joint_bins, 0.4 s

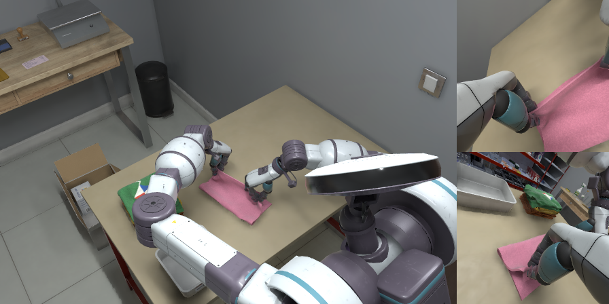R joints 58 52 -41 124 53 -65 11, 614 -145 55, 3 2 -100, 73 68 4, 0, tips 20 47 153, 25 65 155, 5 62 154. L joints 111 14 -99 68 98 -52 -32, 829 -120 56, 7 19 -98, -15 97 18, 0, tips 22 -46 154, 30 -64 155, 6 -61 154. Torso joints 438. Base. Camera -140 536 1307, 57 -42 -70, -63 -77 -5

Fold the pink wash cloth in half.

128 128 128 127 129 129 126 0 128 128 128 128 128 128 128 128 128 128 127 127 127 128 126 129 0 128 128 128 128 128 128 128 128 128 128 128 128 128
